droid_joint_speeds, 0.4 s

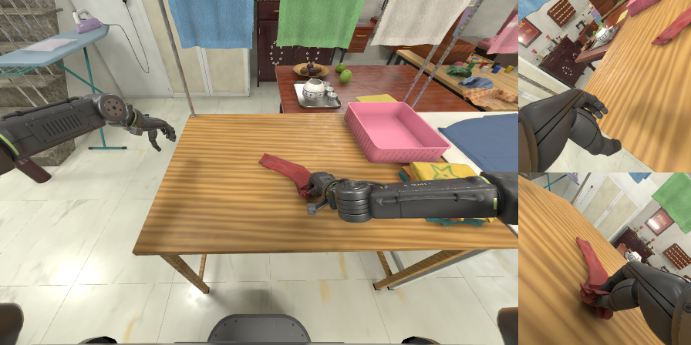R joints 94 56 -121 131 15 -61 96, 482 -164 827, 24 3 -97, 96 14 24, 0, tips 13 34 105, 19 44 106, 8 45 107, -11 38 102, -23 72 92. L joints 98 54 -109 74 108 -43 -17, 636 320 892, 0 0 -100, -87 50 0, 46, tips 12 -10 105, 18 -69 105, 3 -69 105, -11 -69 102, -23 -71 92. Torso joints 639. Base. Head 0 48. Camera 133 1 1307, 67 0 -75, 0 -100 0

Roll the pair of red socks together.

[-0.36, 0.07, 0.01, 0.06, -0.87, -0.18, 0.32, 1.00, 0.000, 0.000, 0.000, 0.000, 0.000, 0.000, 0.000, 0.000, 0.000, 0.000, 0.000, 0.000, 0.000, 0.000, 0.000, 0.00, 0.00, 0.00, 0.00, 0.00, 0.00, 0.00, 0.43, 0.000, 0.000, 0.000, 0.000, 0.000, 0.000, 0.000, 0.000, 0.000, 0.000, 0.000, 0.000, 0.000, 0.000, 0.000, 0.000, 0.000, 0.000, 0.000, 0.00, 0.00]
